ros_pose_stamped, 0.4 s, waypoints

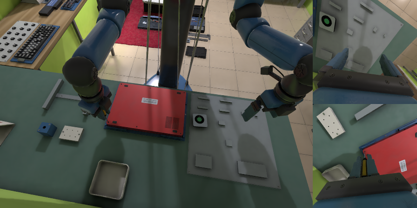R 549 -206 100, 0 0 -100, -96 27 0, 18. L 479 339 136, 0 0 -100, -30 95 0, 94. Base. Camera 794 19 633, -51 -7 -86, -16 99 2
right_pose: {position: {x: 0.5485, y: -0.2056, z: 0.0996}, orientation: {x: 0.606, y: -0.795, z: 0.001, w: 0.003}}
right_gripper: {position: 0.0176}
left_pose: {position: {x: 0.4792, y: 0.3392, z: 0.1356}, orientation: {x: -0.151, y: 0.989, z: 0.000, w: 0.001}}
left_gripper: {position: 0.0940}
base: {forward: 0.0000, left: 0.0000, turn_left: 0.000}

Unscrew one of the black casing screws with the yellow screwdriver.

right_pose: {position: {x: 0.5483, y: -0.2056, z: 0.0973}, orientation: {x: 0.892, y: -0.452, z: 0.000, w: -0.001}}
right_gripper: {position: 0.0000}
left_pose: {position: {x: 0.4797, y: 0.3390, z: 0.1354}, orientation: {x: -0.151, y: 0.989, z: 0.000, w: 0.001}}
base: {forward: 0.0001, left: -0.0002, turn_left: 0.000}
